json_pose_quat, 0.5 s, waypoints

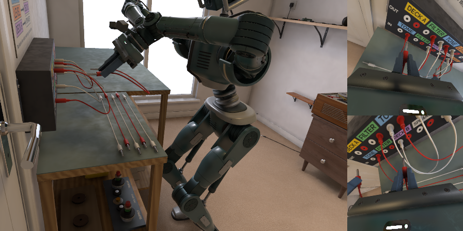R 502 -4 212, 71 11 -69, -12 -96 -27, 12. L 528 151 239, 71 -11 -70, 12 -95 28, 12. Base. Camera 647 913 448, -40 -82 -41, -91 39 11
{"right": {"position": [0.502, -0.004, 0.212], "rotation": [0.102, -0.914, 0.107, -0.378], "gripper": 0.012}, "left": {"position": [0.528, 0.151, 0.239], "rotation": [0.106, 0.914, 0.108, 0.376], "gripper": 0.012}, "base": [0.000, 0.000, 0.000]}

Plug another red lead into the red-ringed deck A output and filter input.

{"right": {"position": [0.581, 0.040, 0.166], "rotation": [0.146, -0.912, 0.064, -0.379], "gripper": 0.000}, "left": {"position": [0.592, 0.140, 0.229], "rotation": [0.147, 0.911, 0.061, 0.380], "gripper": 0.000}}
